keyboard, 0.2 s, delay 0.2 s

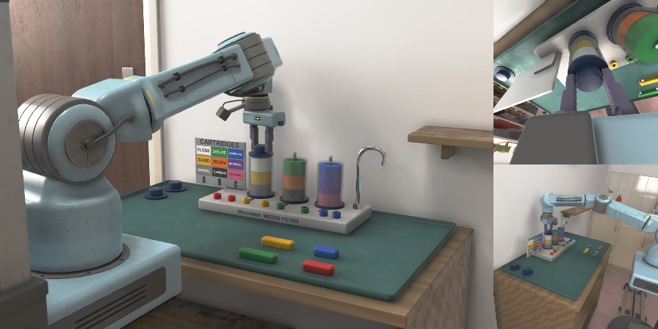R 22 290 1509, 1 100 0, 71 -1 -71, 35. Base. Camera 445, 0 22 98, 100 0 0

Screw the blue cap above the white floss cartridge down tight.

> d2 w1 e5 x6
